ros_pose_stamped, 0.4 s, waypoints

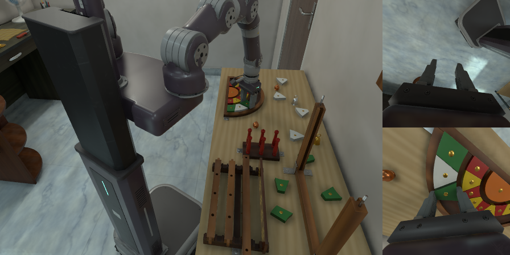R 510 -187 37, 0 0 -100, 33 94 0, 49. L 151 384 151, 0 0 -100, -76 -65 0, 47. Base. Camera -438 -603 745, 59 48 -65, 60 -80 -4
right_pose: {position: {x: 0.5099, y: -0.1871, z: 0.0368}, orientation: {x: -0.168, y: -0.986, z: -0.001, w: 0.001}}
right_gripper: {position: 0.0491}
left_pose: {position: {x: 0.1509, y: 0.3838, z: 0.1514}, orientation: {x: 0.907, y: -0.421, z: 0.000, w: 0.001}}
left_gripper: {position: 0.0467}
base: {forward: 0.0000, left: 0.0000, turn_left: 0.000}

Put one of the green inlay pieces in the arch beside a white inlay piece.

right_pose: {position: {x: 0.5085, y: -0.1866, z: 0.0306}, orientation: {x: -0.168, y: -0.986, z: 0.000, w: 0.001}}
right_gripper: {position: 0.0432}
left_pose: {position: {x: 0.1507, y: 0.3835, z: 0.1515}, orientation: {x: 0.907, y: -0.421, z: 0.001, w: 0.000}}
base: {forward: 0.0000, left: -0.0002, turn_left: 0.001}
